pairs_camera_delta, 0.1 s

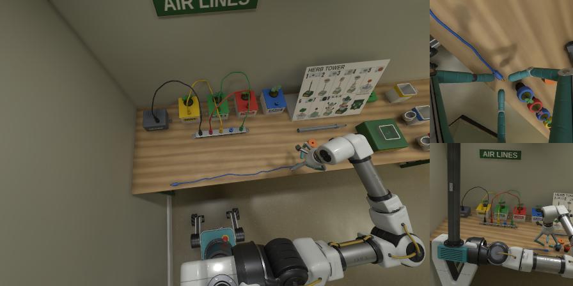R 445 105 833, 11 26 96, 88 -48 3, 32, tips 0 -22 168, 20 11 168, -20 11 168. Base. Camera 850, -1 -36 -93

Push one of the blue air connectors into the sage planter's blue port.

position x=+7 y=+1 z=+3 rotation rx=-0.3 ry=+0.6 rz=-0.7 grip=+1 index index_x=+0 index_y=+0 index_z=+0 middle middle_x=+0 middle_y=+0 middle_z=+0 | base forward=+0 left=+0 turn_left=+0.0
